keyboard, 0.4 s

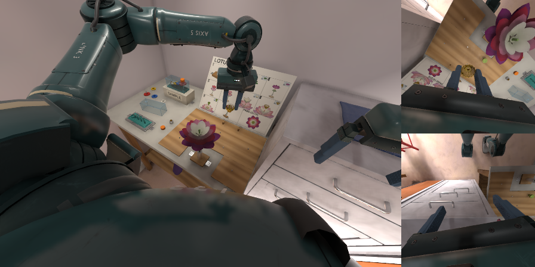R 296 233 118, 0 100 0, -93 0 38, 110. L 106 294 387, 0 100 0, -99 0 14, 31. Base. Head 34 49. Camera 535, 0 76 65, 100 0 0

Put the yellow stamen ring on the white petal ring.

L> a78 f3 s32 x31
